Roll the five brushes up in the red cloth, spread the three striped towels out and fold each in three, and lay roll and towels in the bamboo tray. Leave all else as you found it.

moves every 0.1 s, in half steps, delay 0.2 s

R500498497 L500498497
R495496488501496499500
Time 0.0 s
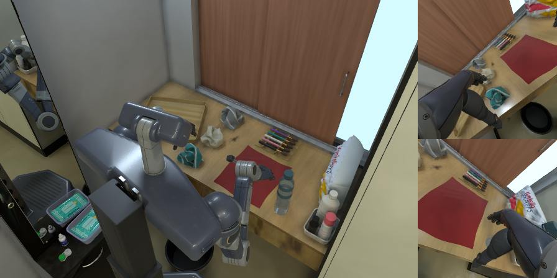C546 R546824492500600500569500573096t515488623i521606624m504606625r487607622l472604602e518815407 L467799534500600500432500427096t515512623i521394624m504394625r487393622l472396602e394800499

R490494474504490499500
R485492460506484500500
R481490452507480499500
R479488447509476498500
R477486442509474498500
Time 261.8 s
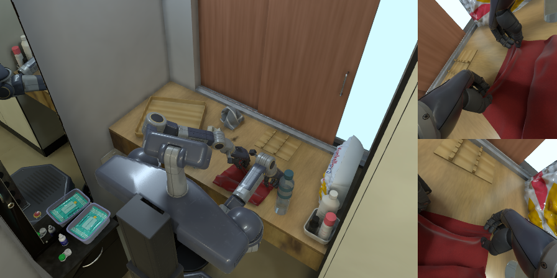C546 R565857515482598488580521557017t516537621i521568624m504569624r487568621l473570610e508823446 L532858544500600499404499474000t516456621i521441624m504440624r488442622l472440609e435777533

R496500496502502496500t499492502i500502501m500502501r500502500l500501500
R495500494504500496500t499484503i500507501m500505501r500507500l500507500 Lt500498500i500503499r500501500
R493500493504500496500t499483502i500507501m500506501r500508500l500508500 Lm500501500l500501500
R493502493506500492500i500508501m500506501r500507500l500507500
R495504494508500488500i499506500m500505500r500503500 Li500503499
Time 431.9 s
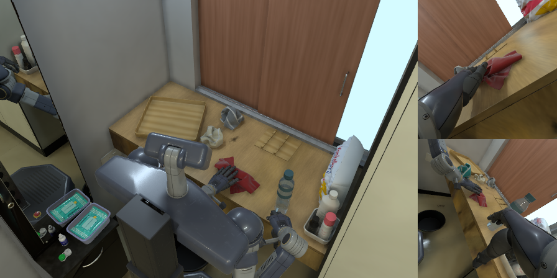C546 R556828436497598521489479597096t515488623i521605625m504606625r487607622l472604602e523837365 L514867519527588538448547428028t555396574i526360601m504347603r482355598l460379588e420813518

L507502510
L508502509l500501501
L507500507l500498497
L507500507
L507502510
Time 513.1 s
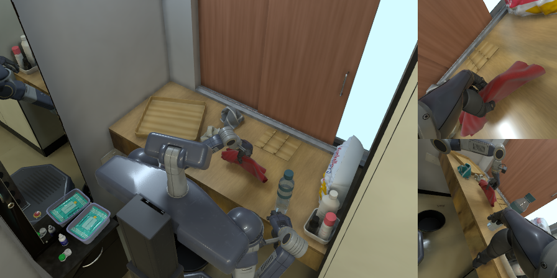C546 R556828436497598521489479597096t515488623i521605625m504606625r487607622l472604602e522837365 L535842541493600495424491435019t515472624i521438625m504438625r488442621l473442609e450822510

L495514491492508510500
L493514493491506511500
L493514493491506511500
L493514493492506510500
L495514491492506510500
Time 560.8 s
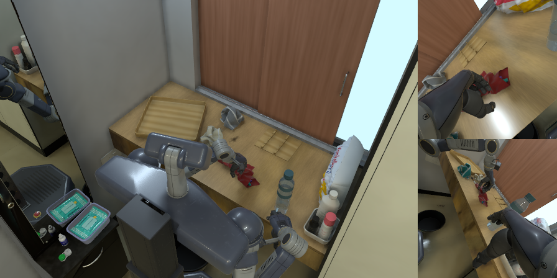C546 R556828436497598521489479597096t515488623i521605625m504606625r487607622l472604602e523837365 L527844519488599490425484436030t515475624i521431626m504430625r487430622l473428609e449830500

L506518492
L500518497
L499518499500500500500
L500518500
L500518500e492502500
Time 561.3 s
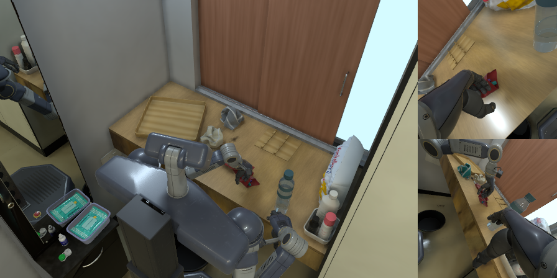C546 R556828436497598521489479597096t515488623i521605625m504606625r487607622l472604602e523837365 L531849515484598487424480438030t515476624i521431626m504431625r487430622l473428609e450830499

L499518499
L499518499
L500518500
L500518500
L505510493
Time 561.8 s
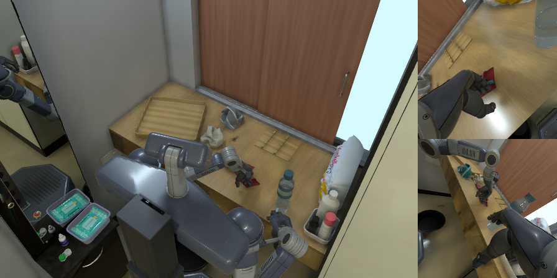C546 R556828436497598521489479597096t515488623i521605625m504606625r487607622l472604602e523837365 L531854515484598487424479438030t515476624i521431626m504431625r487430622l473428609e449831498

L509502489
L511500488
L511500488
L511500488
L509500489
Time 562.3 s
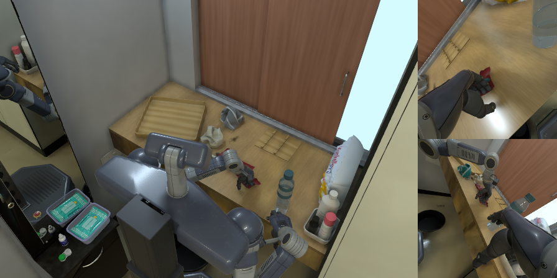C546 R556828436497598521489479597096t515488623i521605625m504606625r487607622l472604602e523837365 L534857513484598487424479438030t515476624i521431626m504431625r487430622l473428609e450832497

L509500489
L511500488i500499500
L511500488
L511500488
L511500488
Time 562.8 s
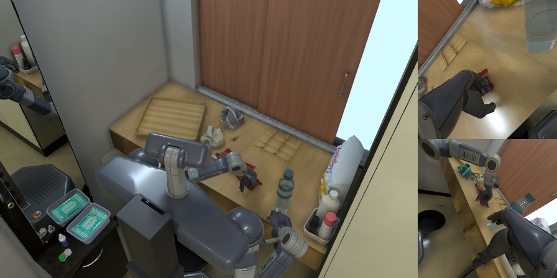C546 R556828436497598521489479597096t515488623i521605625m504606625r487607622l472604602e523837365 L537857511484598487424479438030t515476624i521431626m504431625r487430622l473428609e452831497

L509500489i500499500
L505498493
hold
L500500500
hold
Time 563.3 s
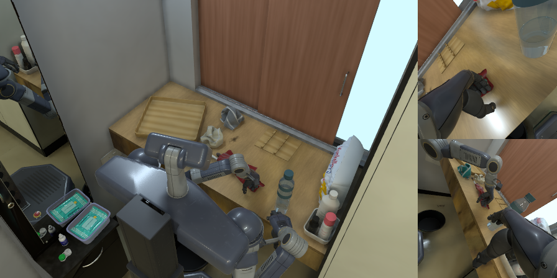C546 R556828436497598521489479597096t515488623i521605625m504606625r487607622l472604602e523837365 L539857508484598487424479438030t515476624i521431625m504431625r487430622l473428609e455830497

hold
Li501499500
hold
hold
hold
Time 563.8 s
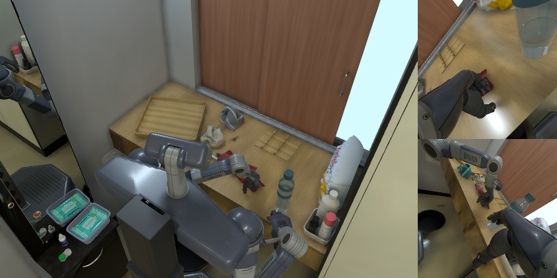C546 R556828436497598521489479597096t515488623i521605625m504606625r487607622l472604602e523837365 L540857508484598487424479438030t515476624i521431625m504431625r487430622l473428609e455830497

hold
hold
hold
Li500499500
hold
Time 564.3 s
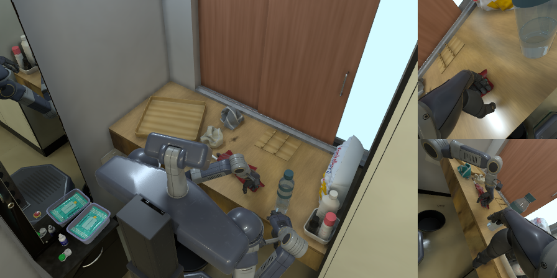C546 R556828436497598521489479597096t515488623i521605625m504606625r487607622l472604602e523837365 L540857508484598487424479438030t515476624i522431625m504431625r487430622l473428609e455830497

Li499500501
hold
hold
hold
Li500499500
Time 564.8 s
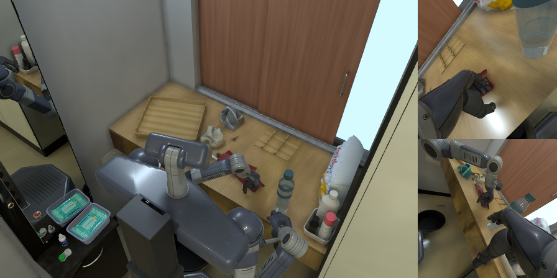C546 R556828436497598521489479597096t515488623i521605625m504606625r487607622l472604602e523837365 L540857508484598487424480438030t515476624i521431626m504431625r487430622l473428609e455830497

hold
hold
hold
Li500499500
hold
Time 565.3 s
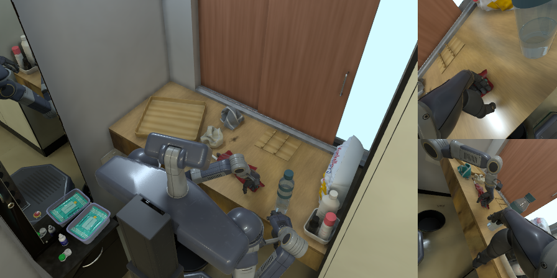C546 R556828436497598521489479597096t515488623i521605625m504606625r487607622l472604602e523837365 L540857508484598487424480438030t515476624i521431626m504431625r487430622l473428609e455830497

hold
Li501499500
hold
hold
hold
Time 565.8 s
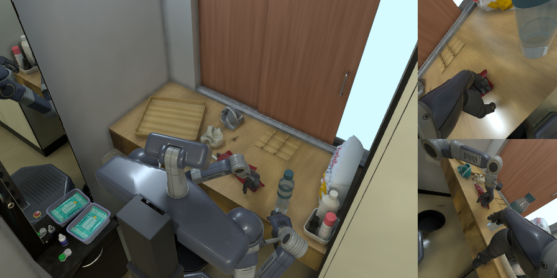C546 R556828436497598521489479597096t515488623i521605625m504606625r487607622l472604602e523837365 L540857508484598487424479438030t515476624i521431625m504431625r487430622l473428609e455830497

Li500499500
hold
hold
hold
hold
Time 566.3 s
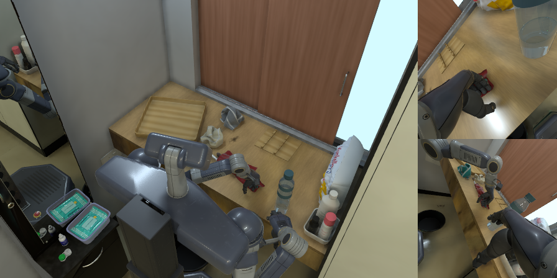C546 R556828436497598521489479597096t515488623i521605625m504606625r487607622l472604602e523837365 L540857508484598487424479438030t515476624i521431625m504431625r487430622l473428609e455830497

hold
hold
hold
Li499499500
hold
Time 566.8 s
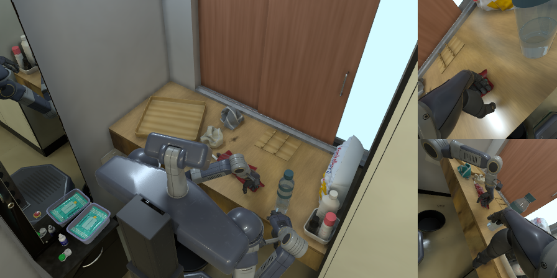C546 R556828436497598521489479597096t515488623i521605625m504606625r487607622l472604602e523837365 L540857508484598487424479438030t515476624i521431625m504431625r487430622l473428609e455830497

L497496497
L496486496501500499500
L494476497503500497500
L493470501504500496500i501501500
L491466505503500494500
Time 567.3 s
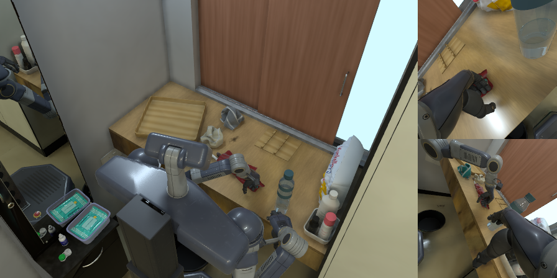C546 R556828436497598521489479597096t515488623i521605625m504606625r487607622l472604602e523837365 L539855508485598488424480438030t515476624i520430625m504431625r487430622l473428609e455830497

L488462516506498492500
L486460526511496488500
L480462534512494486500
L475466541511496488500t500501500i500499500m500499500r500499500l500499500e473502506
L468474548506496492500e473500509
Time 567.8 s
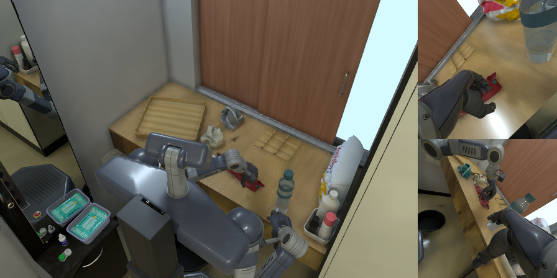C546 R556828436497598521489479597096t515488623i521605625m504606625r487607622l472604602e523837365 L537845512493600494424491436030t515476624i521431625m504431625r487430622l473428609e451831498

L462482553503496497500
L456488556501496499500
L452490557501496499500
L450492558501494499500
L449494560
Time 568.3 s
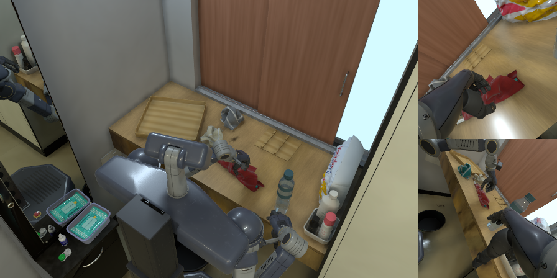C546 R556828436497598521489479597096t515488623i521605625m504606625r487607622l472604602e523837365 L527840527499600499426498432032t515477624i521430625m504430625r487429622l473427609e444831499

L450494558500496500500
L452492560501494499500
L452492560501494499500e475494512
L450492558501496499500
L450492558501496499500
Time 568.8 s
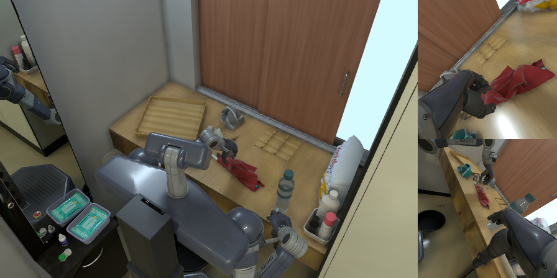C546 R556828436497598521489479597096t515488623i521605625m504606625r487607622l472604602e523837365 L514838544500600499430499429032t515477624i521430625m504430625r487429622l473427609e437831500

L450492558501496499500
L453492559503496500500
L459494550503496500500
L476496527500496500500
L491498508500498500500
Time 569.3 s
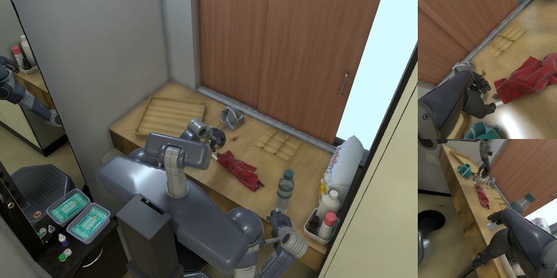C546 R556828436497598521489479597096t515488623i521605625m504606625r487607622l472604602e523837365 L501836560501600501432501426032t515477624i521430625m504430625r487429622l473427609e432829503

hold
hold
hold
L496512501500504500500t500498500i500501500m500501500r500502500l500501500
L491526508500506500500t500496499l500502500
L488530511500506500500t501491499i500503500r500502500
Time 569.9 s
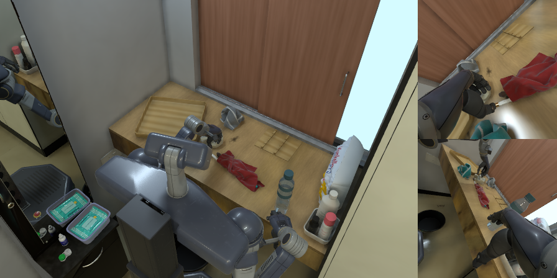C546 R556828436497598521489479597096t515488623i521605625m504606625r487607622l472604602e523837365 L499836563501600501433501426032t515477624i521430625m504430625r487429622l473427609e431829503

L490528509500506500500t500498500i500501500
L490530509500506500500t500496500i500502500m500501500
L490530509501506499500t499504500i499500500
L490530509501508499500
L490528509500506500500t500504500i500499500
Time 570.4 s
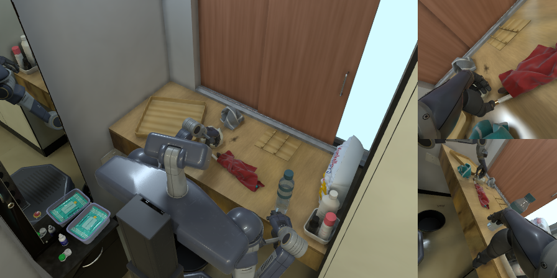C546 R556828436497598521489479597096t515488623i521605625m504606625r487607622l472604602e523837365 L497845566500600500429500430024t515471624i521432625m504431625r487431622l473429609e430831500

L493524507500504500500
L497520500
L499516499e493502495
L499516499
L499516499
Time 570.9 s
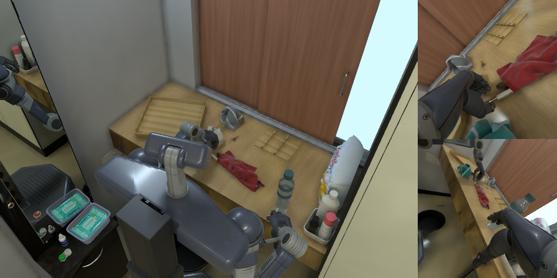C546 R556828436497598521489479597096t515488623i521605625m504606625r487607622l472604602e523837365 L495852568501600500426501433028t515474624i521432625m504432625r487431622l473429609e429833498

L500518497
L499518499
L500516500
L500508500
hold
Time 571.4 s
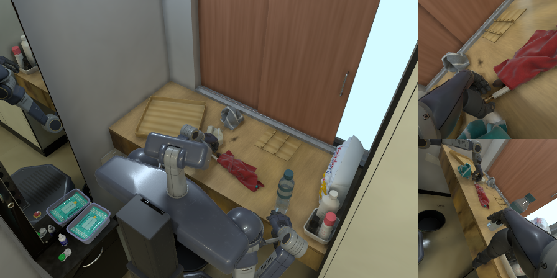C546 R556828436497598521489479597096t515488623i521605625m504606625r487607622l472604602e523837365 L495857568501600501426501433028t515475624i521432625m504432625r487431622l473429609e428834496

hold
Lt500496500i500504500m500504500r500505500l500505500
hold
Li500504500m500504500r500505500l500505500
Lt500497500i500505500m500504500r500505500l500505500
Lt500497500m500504500r500505500l500505500
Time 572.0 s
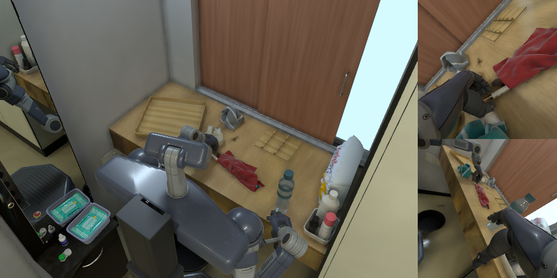C546 R556828436497598521489479597096t515488623i521605625m504606625r487607622l472604602e523837365 L495858568501600501426501433021t515471624i521435625m504435625r487435622l473433609e428834495

Li500505500m500504500r500505500l500505500
Lt500497500i500505500m500504500r500504500l500504500
Lt500497500m500504500
Li500501500m500499500l500503500
Lt500494498i500502498m500500499r500502499
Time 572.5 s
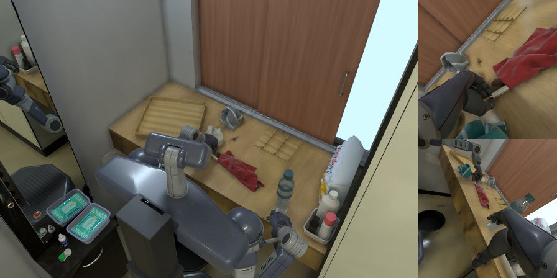C546 R556828436497598521489479597096t515488623i521605625m504606625r487607622l472604602e523837365 L495858568501600501426501433013t515469624i521441625m504440625r487441622l472440609e428834495

Lt501490497i500504498r500503499
L499500499m500501499
Lt500490497i499506498m500502499l500502500
hold
hold
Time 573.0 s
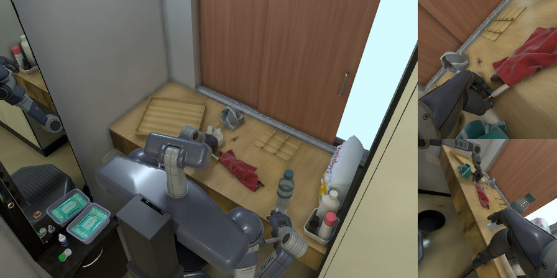C546 R556828436497598521489479597096t515488623i521605625m504606625r487607622l472604602e523837365 L495858568501600501426501433010t516467624i521441625m504441624r487442622l472443609e428834495

Lm500502500
L502498496
L506498489
L509498486
L511498485
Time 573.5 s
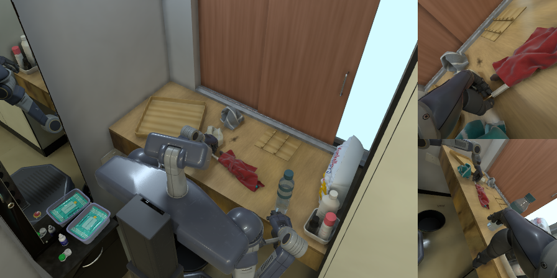C546 R556828436497598521489479597096t515488623i521605625m504606625r487607622l472604602e523837365 L495858567501600501426501433010t515467624i520442625m504442625r487443622l472444609e429834495

L512498486
L511498488
L509498486
L511500485500502500500
L511500485
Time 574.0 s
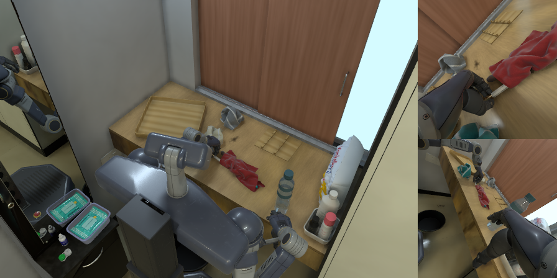C546 R556828436497598521489479597096t515488623i521605625m504606625r487607622l472604602e523837365 L499858564501600501426501433010t515467624i520442625m504442625r487443622l472444609e430835494

L509498486
L509498486
L512498486
L512498486
L511498485
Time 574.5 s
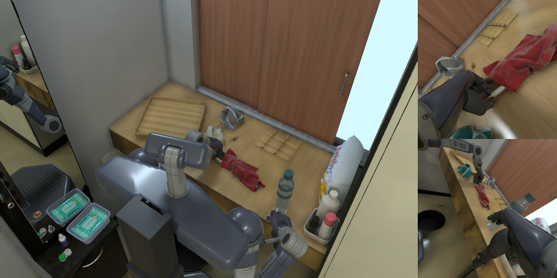C546 R556828436497598521489479597096t515488623i521605625m504606625r487607622l472604602e523837365 L501858561500600501425501434010t516466624i520442625m504442625r487443622l472444609e430835493

L506498489
hold
hold
hold
Lt499491498m500503499
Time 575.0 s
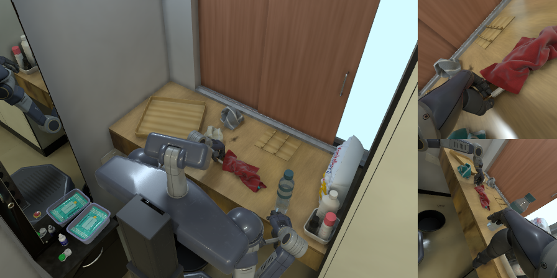C546 R556828436497598521489479597096t515488623i521605625m504606625r487607622l472604602e523837365 L504858558500600501425501434010t516466624i520442625m504442625r487443622l472444609e431836492

hold
hold
hold
L501500499500502500500
hold
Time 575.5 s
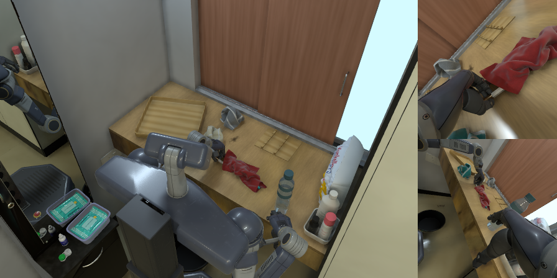C546 R556828436497598521489479597096t515488623i521605625m504606625r487607622l472604602e523837365 L504858558501600501425501434010t515467624i520442625m504442625r487443622l472444609e431836492

L496498501
L490498507
L485498513
L485496516
L485496516
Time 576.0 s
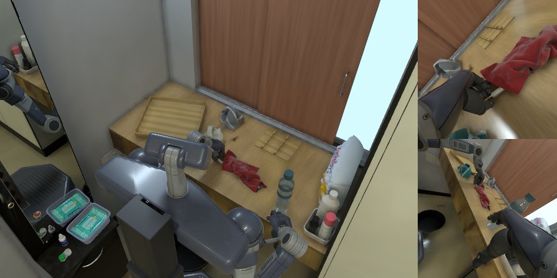C546 R556828436497598521489479597096t515488623i521605625m504606625r487607622l472604602e523837365 L503858559500600500424501434010t515467624i520442625m504442625r487443622l472444609e431835493

L485496513
L485496513t499491497i500505499
L484496515
L484496515
L487494515
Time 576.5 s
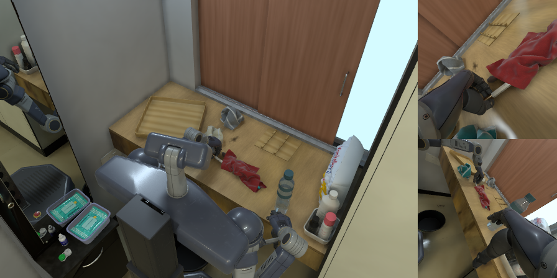C546 R556828436497598521489479597096t515488623i521605625m504606625r487607622l472604602e523837365 L499857564501600500424501434010t515467624i521442625m504442625r487443622l472444609e430834495

L488494514
L487494512
L487492512
L487492512
L487492512
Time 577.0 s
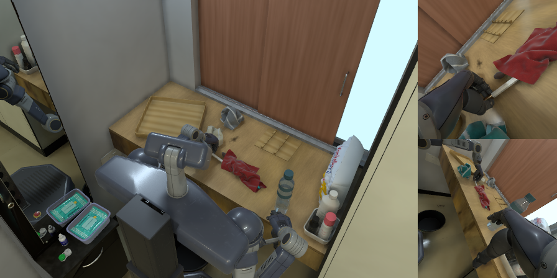C546 R556828436497598521489479597096t515488623i521605625m504606625r487607622l472604602e523837365 L495856568501600500424501435010t515467624i521442625m504442625r487443622l472444609e429833496

L487490512
L488486511
L490482509
L491478508e492488515
L493476507
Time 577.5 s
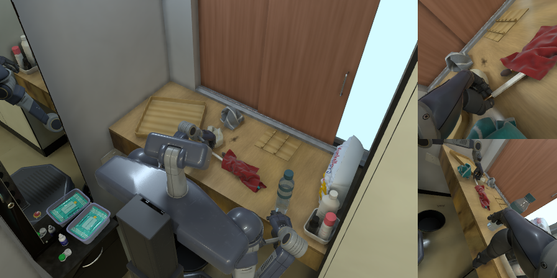C546 R556828436497598521489479597096t515488623i521605625m504606625r487607622l472604602e523837365 L492854571501600500424501434010t515467624i521442625m504442625r487443622l472444609e428832499

L494474505
L494472505
L497472503
L501470501500498500500
L504468502500496500500
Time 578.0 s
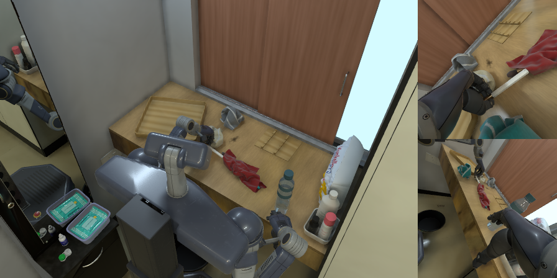C546 R556828436497598521489479597096t515488623i521605625m504606625r487607622l472604602e522837365 L490847574501600501425501434010t515467624i521442625m504442625r487443622l472444609e427828503

L507464502500496500500
L508464500
L508464500500498500500
L507470499500498500500
Lt498491497m500503498
